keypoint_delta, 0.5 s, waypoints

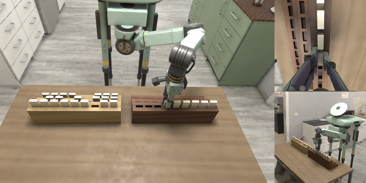R 173 612 500, 0 100 0, 5 0 -100, 11. Base. Camera 742, 5 74 67, 100 -7 0

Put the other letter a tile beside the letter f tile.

R500499500500499515501499485 B500500500
